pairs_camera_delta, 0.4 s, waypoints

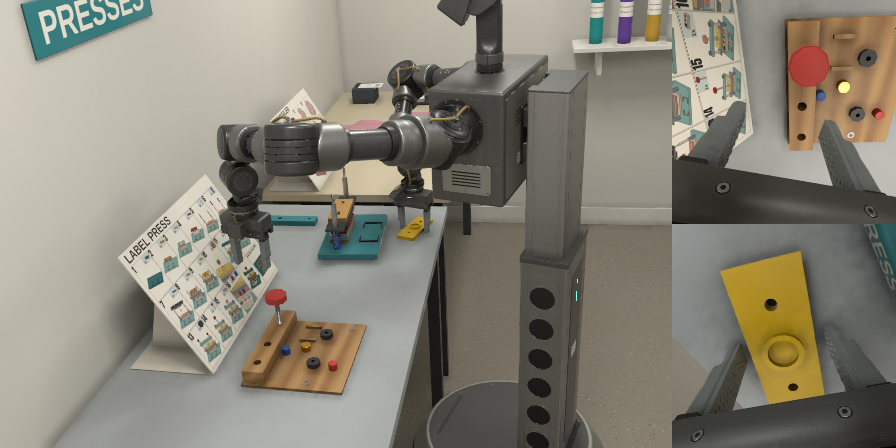R 241 7 2198, 9 90 43, -85 -15 51, 71. L -191 84 1641, 9 90 43, 87 13 -47, 67. Base. Camera 1759, -9 -90 -43

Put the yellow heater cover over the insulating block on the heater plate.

R: position x=+1 y=-1 z=-1 rotation rx=+0.0 ry=+0.4 rz=+0.2 grip=-26 | L: position x=+0 y=+0 z=+0 rotation rx=-0.3 ry=-0.2 rz=+0.2 | base forward=+0 left=+0 turn_left=+0.0
